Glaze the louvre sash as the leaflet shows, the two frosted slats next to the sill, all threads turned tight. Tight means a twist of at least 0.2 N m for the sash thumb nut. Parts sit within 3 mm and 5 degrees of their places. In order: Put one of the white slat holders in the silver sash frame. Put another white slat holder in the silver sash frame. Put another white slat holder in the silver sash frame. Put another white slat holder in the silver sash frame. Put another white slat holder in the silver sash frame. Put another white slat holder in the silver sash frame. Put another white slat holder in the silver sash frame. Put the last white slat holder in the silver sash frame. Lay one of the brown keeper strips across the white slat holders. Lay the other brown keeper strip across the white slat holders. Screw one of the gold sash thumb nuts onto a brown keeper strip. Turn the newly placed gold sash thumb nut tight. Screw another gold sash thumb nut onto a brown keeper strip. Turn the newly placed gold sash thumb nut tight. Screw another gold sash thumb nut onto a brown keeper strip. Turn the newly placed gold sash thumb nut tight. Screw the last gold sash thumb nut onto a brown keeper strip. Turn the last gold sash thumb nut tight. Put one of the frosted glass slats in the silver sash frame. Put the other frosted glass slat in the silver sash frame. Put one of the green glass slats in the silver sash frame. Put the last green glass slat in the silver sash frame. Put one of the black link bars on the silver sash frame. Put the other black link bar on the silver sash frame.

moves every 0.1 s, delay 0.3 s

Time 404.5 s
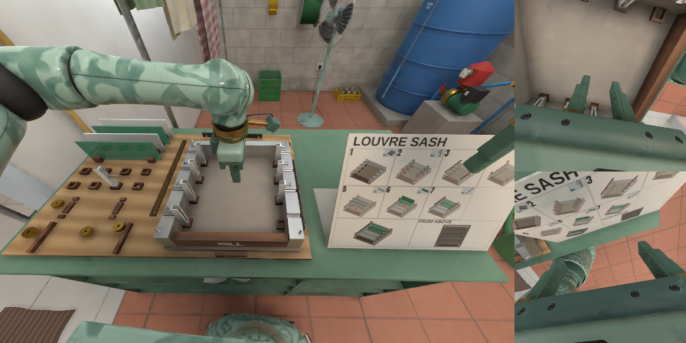C550 R597548289500600499599500490110e635515231 L481587318500600500499500400032e408523299 E505550

L435501506
L435501507
L435502507
L435503507
L435503507
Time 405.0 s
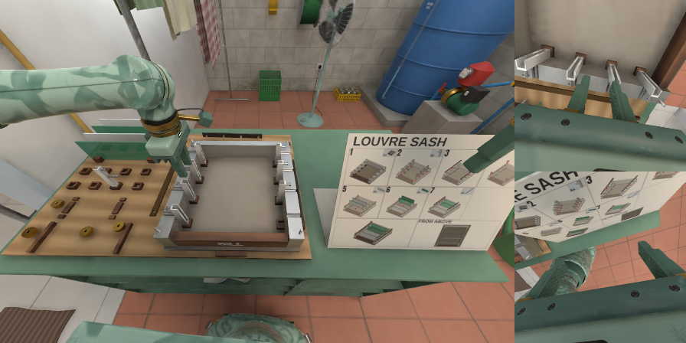C550 R597548289500600499599500490110e635515231 L446587322500600500499500400032e383528282 E505550

L435502507
L435503507
L436503507
L438503507
L447502506
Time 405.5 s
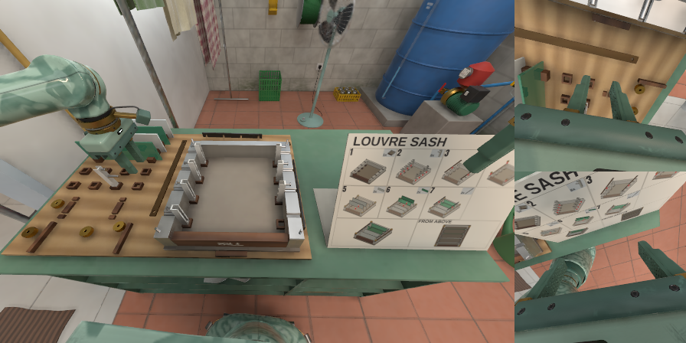C550 R597548289500600499599500490110e635515231 L414588325499600500499500400032e372532267 E505550

L462502503501499501500
L478501502
hold
L498499500
hold
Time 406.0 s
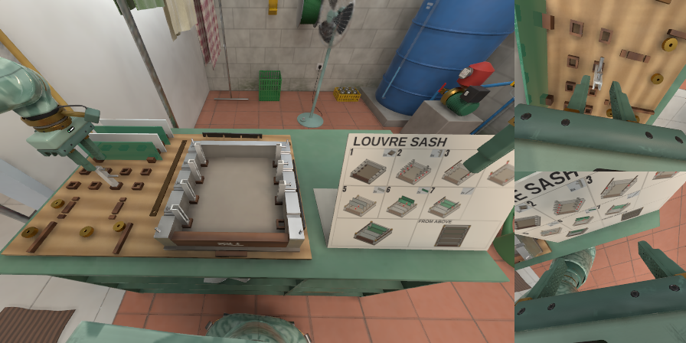C550 R597548289500600499599500490110e635515231 L386590328499600500499500400032e368535259 E505550

L500500499500500500500
hold
L500500500
L500500500
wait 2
L500506499
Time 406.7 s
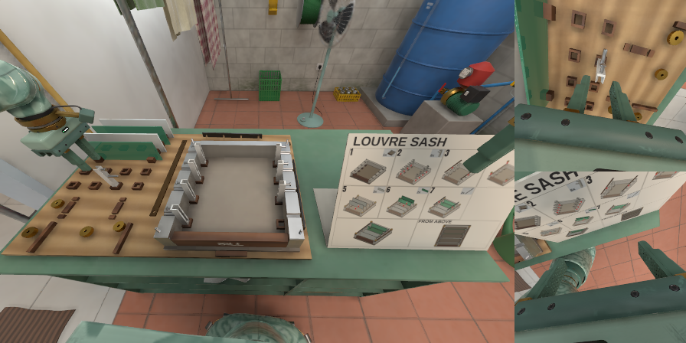C550 R597548289500600499599500490110e635515231 L383590329499600500499500400032e368535258 E505550

L501512499499501499500
L501517500
L500519500
L500518499
L500513499
L500507500
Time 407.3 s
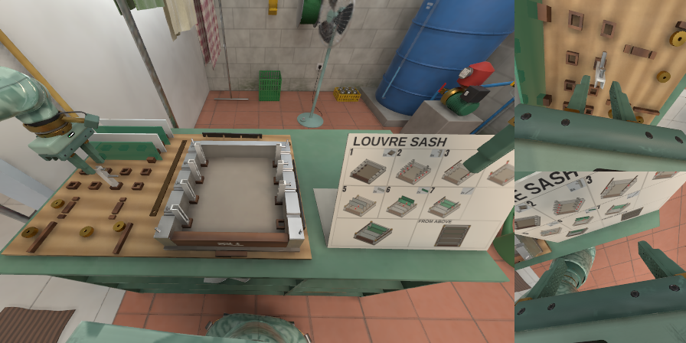C550 R597548289500600499599500490110e635515231 L384594328500600499498499400032e368536259 E505550

hold
hold
hold
hold
hold
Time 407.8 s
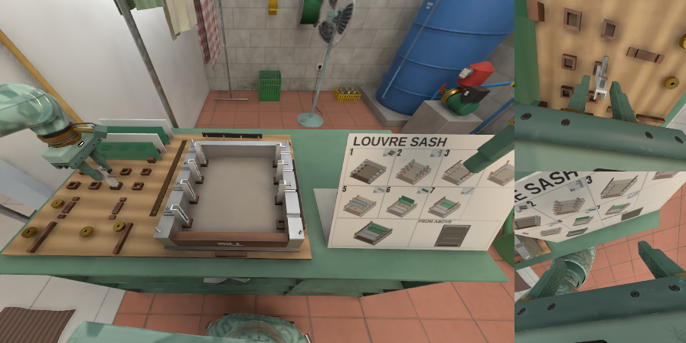C550 R597548289500600499599500490110e635515231 L383601328499600499499499400032e368538259 E505550

hold
L500498500
hold
hold
L500500499
L500500499500500500468
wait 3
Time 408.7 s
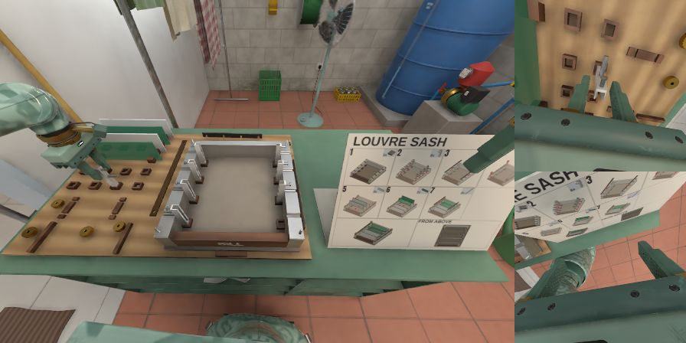C550 R597548289500600499599500490110e635515231 L383600328499600499498499400032e368538259 E505550

L500499500
L500493500
L500485500
L500473499
L500462499
L500454499e500487500
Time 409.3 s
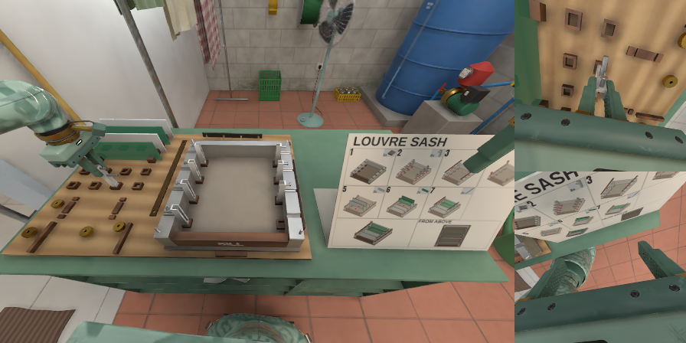C550 R597548289500600499599500490110e635515231 L383597329499600499498499400014e368537259 E505550

L500452499
L500462499
L500476500
L500488500
hold
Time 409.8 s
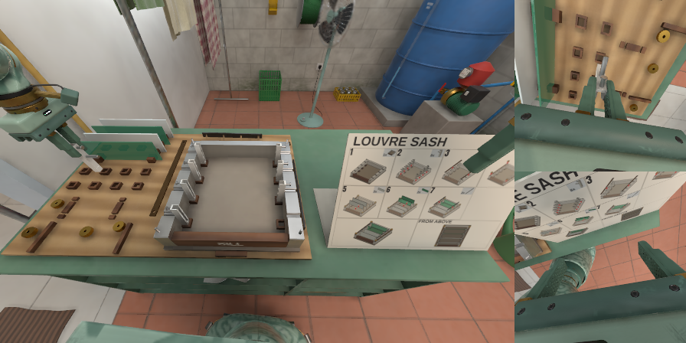C550 R597548288500600499599500490110e635515231 L383575328499600499499499400014e368531259 E505550

hold
hold
B500500496
B500499484
B500499468
B501499453
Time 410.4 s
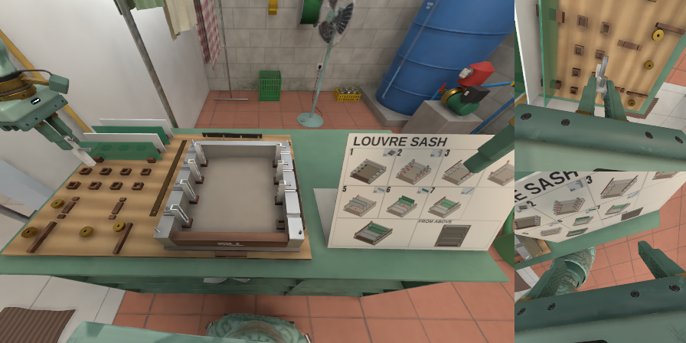C550 R597548288500600499599500490110e635515231 L383572328499600499499499400014e369531260 E505550

B501499442
B500498436
B500498435
B501499439
B501499449
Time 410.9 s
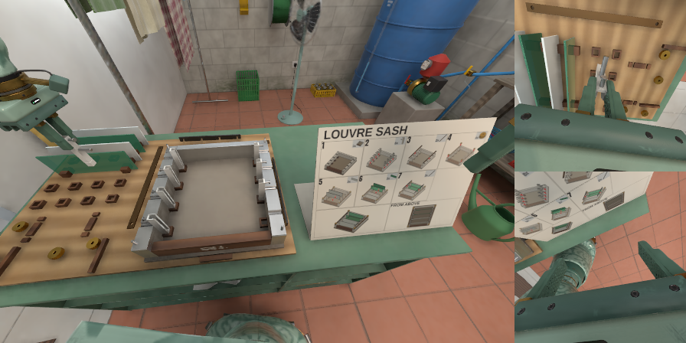C550 R597548288500600499599500490110e635515231 L383572328500600499499499400014e369530260 E505550

B500499463
B500499479
L500499499501500500500
hold
L499500500
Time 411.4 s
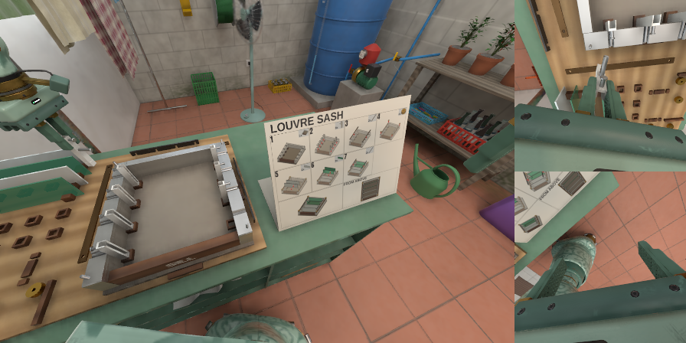C550 R597548288500600499599500490110e635515231 L383572328499600499499499400014e369530260 E505550

hold
hold
hold
hold
L509497497500499500500
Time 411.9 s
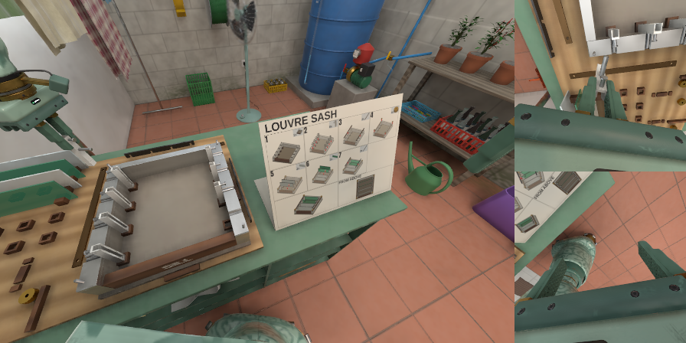C550 R597548288500600499599500490110e635515231 L383572328499600500499500400014e369531260 E505550

L520494494500498500500
L537493490500496500500
L551494486500495500500
L558497482499494500500
L560501481499494499500
L561504481499494499500
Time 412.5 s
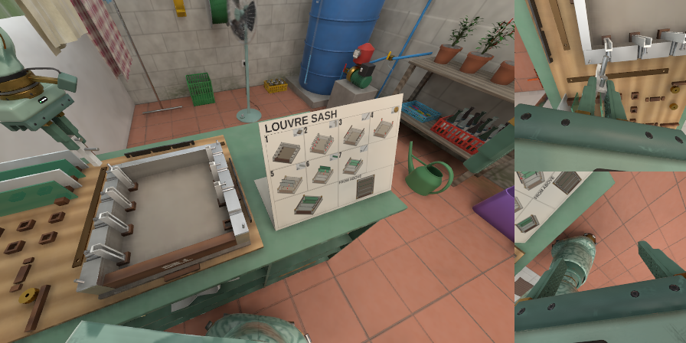C550 R597548288500600499599500490110e635515231 L392571326499600500502500400014e369530260 E505550

L561506479499494499500
L560507478500494499500e514490522
L560507478500493499500e519487526
L560506477500493499500e525485530
L560506477499494499500
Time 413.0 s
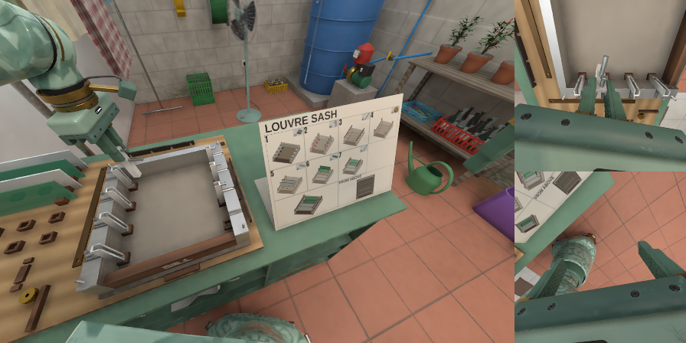C550 R597548288500600499599500490110e635515231 L428572315498600500515500401014e375525270 E505550

L560507476499494499500
L559508475500494499500
L556508475500494498500
L550510477500495498500
L534521484500496499500
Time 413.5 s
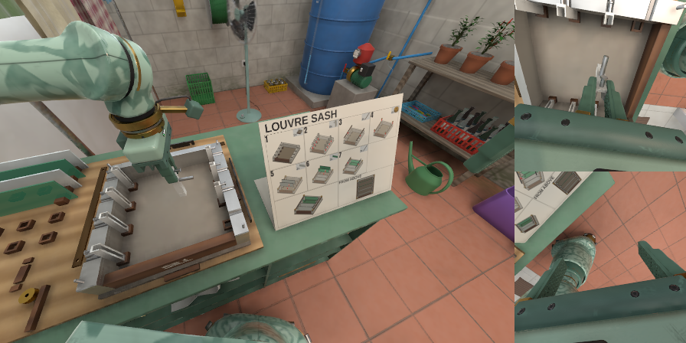C550 R597548288500600499599500490110e635515231 L460576303498600500527500404014e394517288 E505550

L519531491
L508531496
L502525499
L500514499
hold
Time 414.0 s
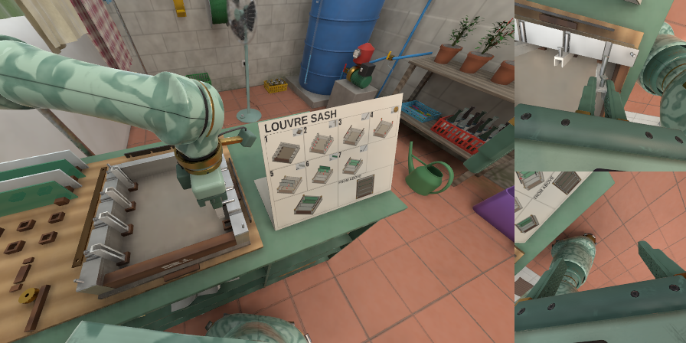C550 R597548288500600499599500490110e635515231 L479585295499600500533500406014e408518298 E505550

hold
L500499500
hold
hold
L501500500
L503501500
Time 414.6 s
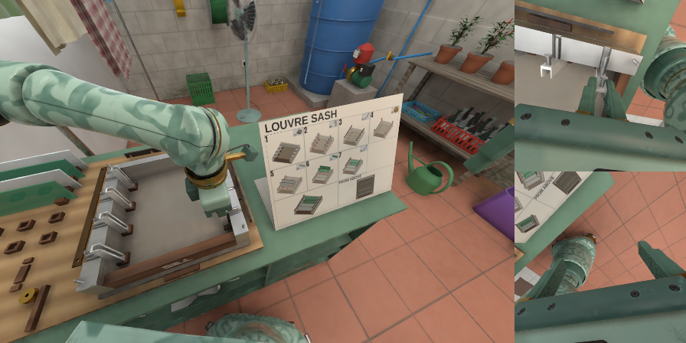C550 R597548288500600499599500490110e635515231 L479592294500600500533500406014e409523299 E505550

L503503500500499500500
L503504501500499499500
L502504501
L500504500
L500505499
L500505499
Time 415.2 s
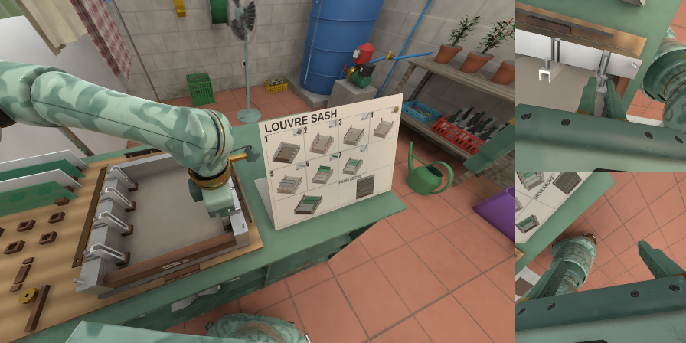C550 R597548288500600499599500490110e635515231 L481593295500600500534500406014e410524300 E505550

L501505500
L501504500
L501503500
hold
L500500500
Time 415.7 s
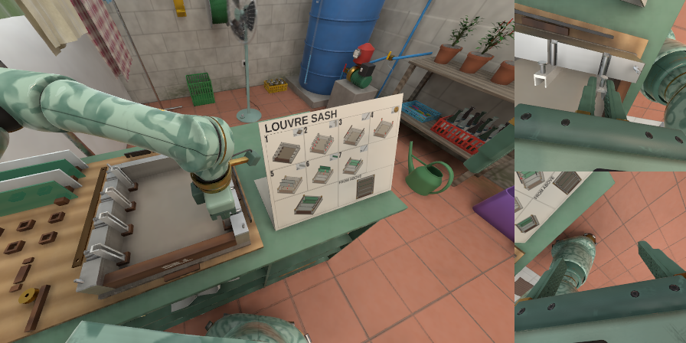C550 R597548288500600499599500490110e635515231 L481596295500600500534500406014e411526301 E505550

hold
hold
L500500500500500500512
hold
hold
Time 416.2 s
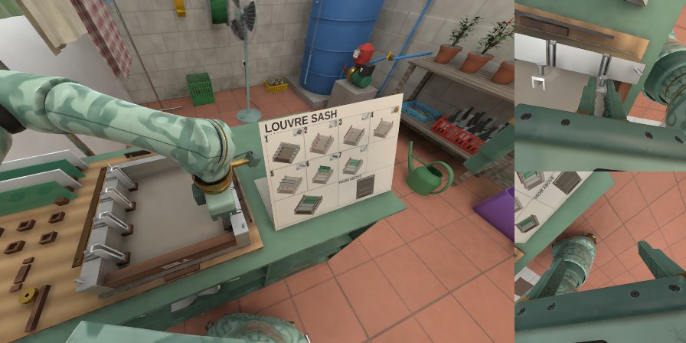C550 R597548288500600499599500490110e635515231 L481597295500600500534500406014e411526301 E505550

hold
L500494499
L500486499
L497479503
L493475510
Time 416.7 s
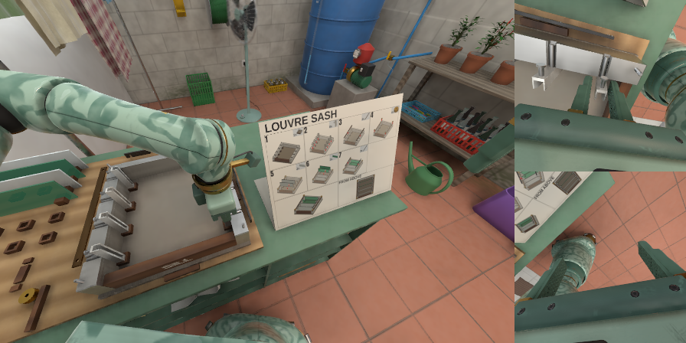C550 R597548288500600499599500490110e635515231 L481597295500600499534499406026e411527301 E505550

L484479521
L474490534
L467498544500499500500
L464502548
L464504549
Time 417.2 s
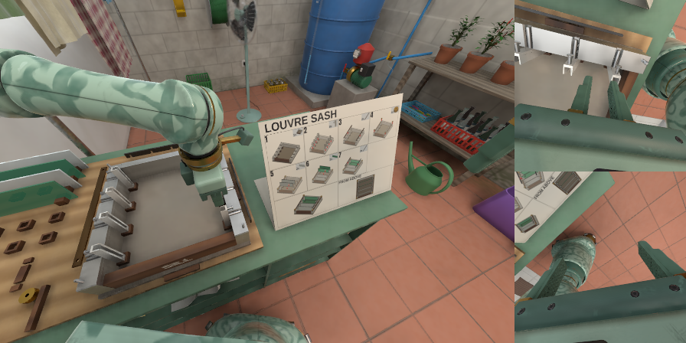C550 R597548288500600499599500490110e635515231 L476587302500600500534500406026e406520298 E505550

L464507548501499501500
L464509549
L463510549
L463509549501499500500
L464509549
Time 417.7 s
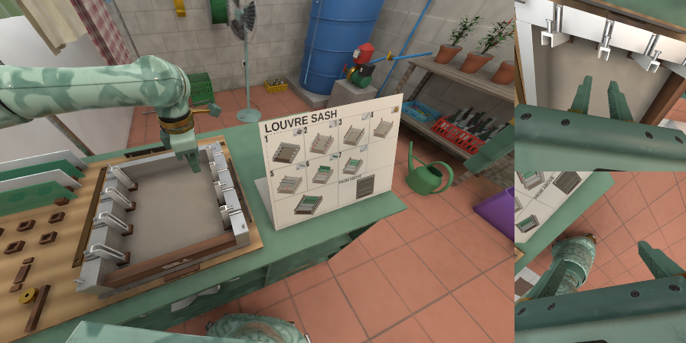C550 R597548288500600500599500490110e635515231 L454589331500600499535499407026e395528292 E505550

L465510548
L466512546501499501500
L470520541
L477532532
L484535522
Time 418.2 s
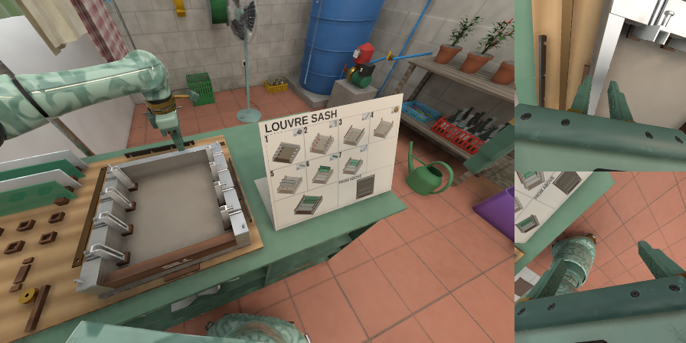C550 R597548288500600500599500490110e635515231 L436594354500600498536498407026e397533294 E505550

L491528514
L496517508
L499507503
hold
hold
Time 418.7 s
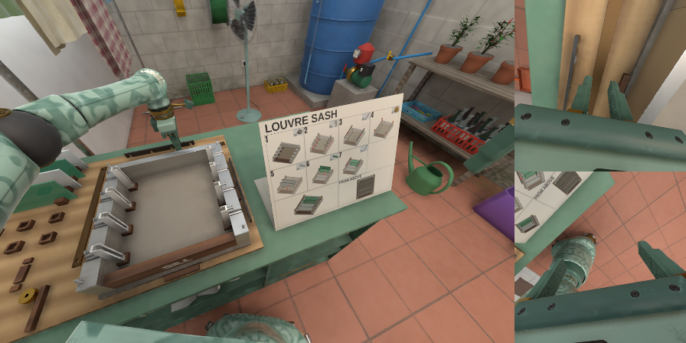C550 R597548288500600499599500490110e635515231 L426609367500600498537498407026e407543299 E505550

L500504500
L500508500501500500500
L500513500
L500515500501499500500
L500513500
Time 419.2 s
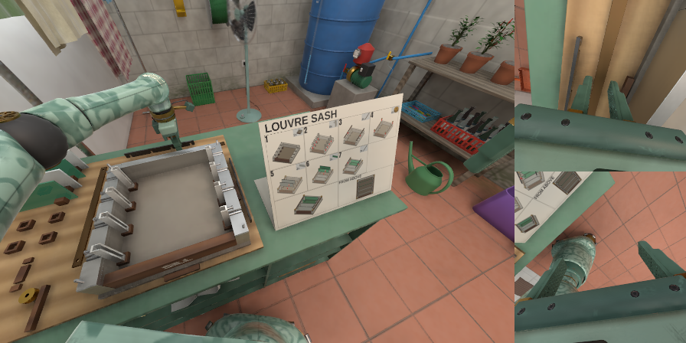C550 R597548288500600499599500490110e635515231 L426611368499600499537500407026e408544300 E505550

L500509500
L500504499
L500501499
hold
hold
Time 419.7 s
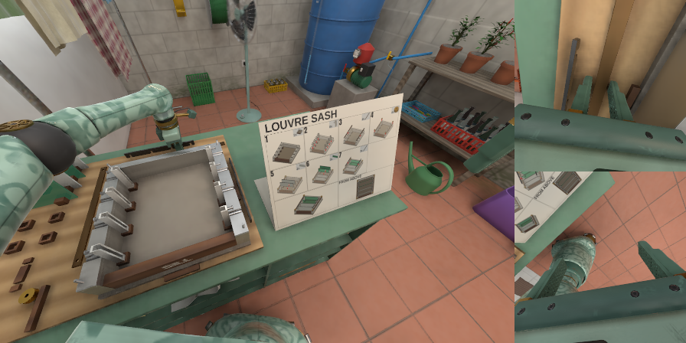C550 R597548288500600499599500490110e635515231 L426618368499600500538501407026e409548300 E505550

L500500500500500500474
hold
hold
hold
L500498499
L500491499
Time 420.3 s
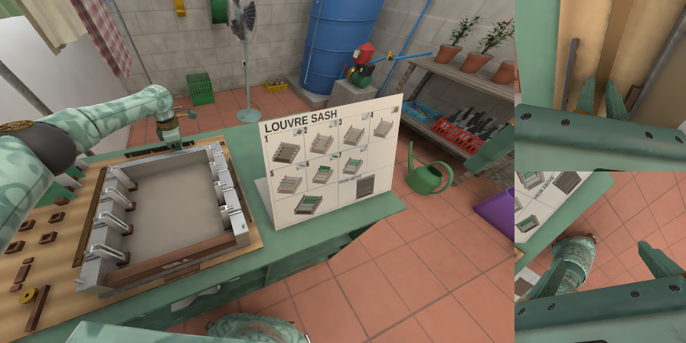C550 R597548288500600499599500490110e635515231 L426618368499600500538500407017e409548300 E505550

L501480499
L505463496500497500500
L509452492500493500500e489472497
L515454486499488500500
L521463481499482500500
L530472474499475499500
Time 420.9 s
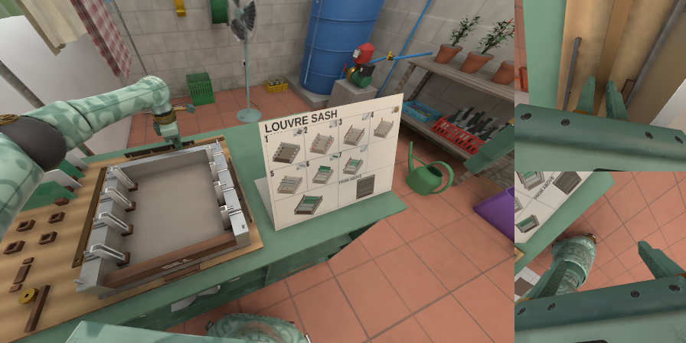C550 R597548288500600499599500490110e635515231 L427609368499600501540501408017e406544299 E505550

L538478467499469499500
L543482462498465500500
L546485461498463499500
L547491461498462499500
L547496460498462499500
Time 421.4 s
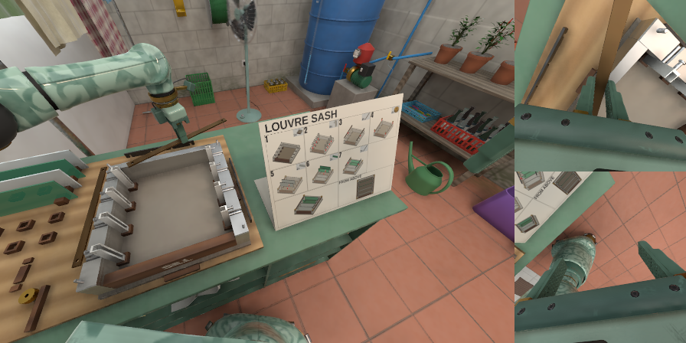C550 R597548288500600499599500490110e635515231 L441591356499600501572501431017e401531296 E505550

L547499460499462500500
L545500461499463500500e523476505
L538503467499469499500
L529506475499477499500
L518511485499486499500
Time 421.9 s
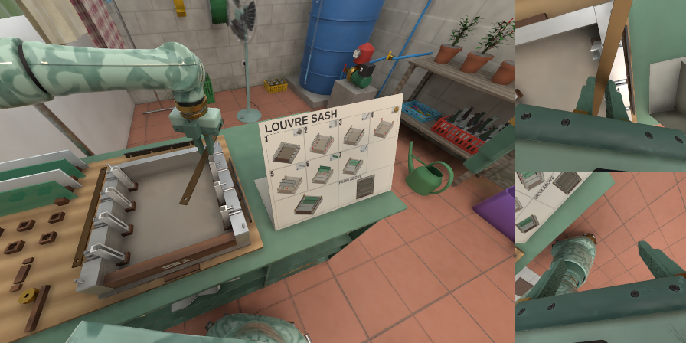C550 R597548288500600499599500490110e635515231 L466587335500600500600500495017e407519297 E505550

L509514492499493499500
L503510497
L501503499500499500500
L500499499
hold
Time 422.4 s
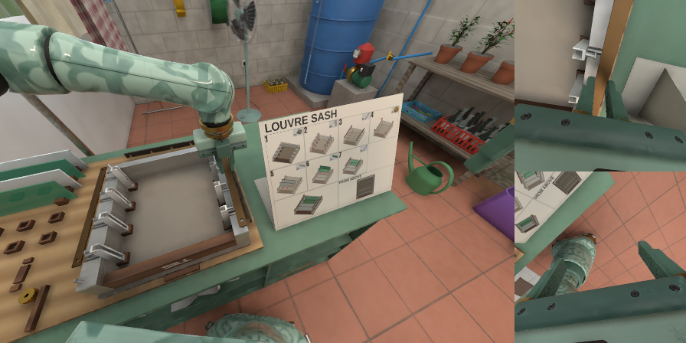C550 R597548288500600499599500490110e635515231 L480591324501600499595500532017e415515300 E505550

hold
L498501500501500501500
L497503500502499501500
L498504500
L499504499501500501500
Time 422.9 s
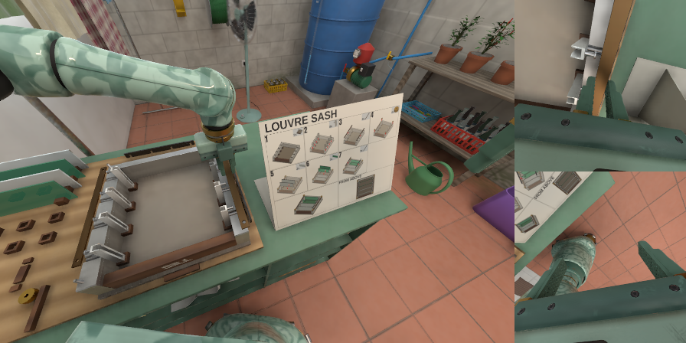C550 R597548288500600499599500490110e635515231 L480592324501600498594500533017e415515300 E505550

L500504500
L500505500500500500500
L500505499
L500505499
L500505499
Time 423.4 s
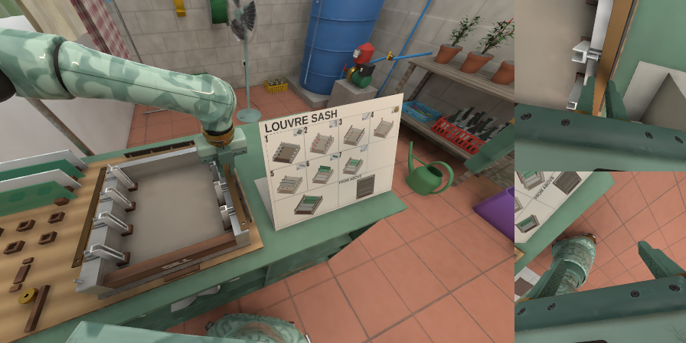C550 R597548288500600499599500490110e635515231 L479595324499600501594501534017e416516300 E505550

L500505500
L500504500
L500503499
L500502499
hold
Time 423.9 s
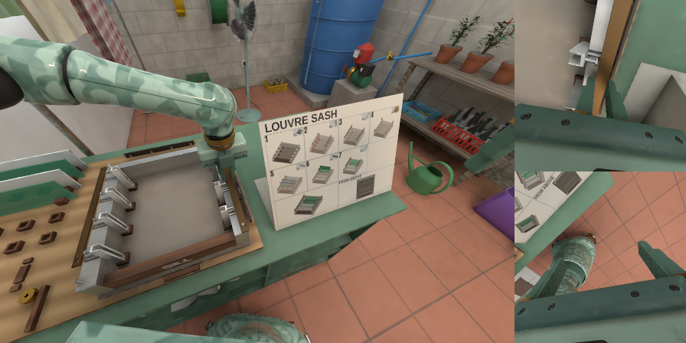C550 R597548288500600499599500490110e635515231 L479598324499600500594501534017e416518301 E505550

hold
hold
L499499499500500500510
L500499499500500500509
hold
